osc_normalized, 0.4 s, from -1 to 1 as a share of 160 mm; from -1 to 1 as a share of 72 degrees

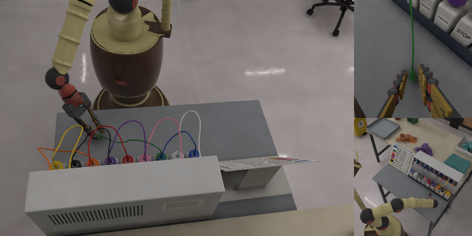R 574 -12 766, 22 47 -85, 90 -43 0, 27. Base. Camera 1243 291 1904, -57 1 -82, -10 99 8

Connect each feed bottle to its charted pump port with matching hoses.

[0.022, 0.045, -0.075, 0.000, 0.000, 0.000, 0.59, 0.000, 0.000, 0.000]
